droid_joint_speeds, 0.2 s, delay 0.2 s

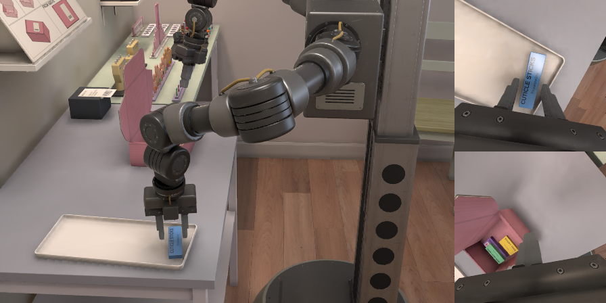R joints 107 38 -108 120 -65 -4 21, 510 -204 149, 24 17 -96, -46 -85 -26, 0. L joints 104 72 -123 109 -63 5 -133, 416 470 39, 3 -17 -99, -98 -20 1, 41. Torso joints 681. Base. Camera 149 1578 798, 11 -89 -44, -99 -12 -2

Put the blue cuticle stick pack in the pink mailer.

[0.01, 0.00, 0.00, 0.01, 0.00, 0.00, 0.01, 1.00, -0.01, 0.01, -0.01, 0.02, 0.00, -0.02, 0.01, 0.68, 0.000, 0.000, 0.000, 0.00]
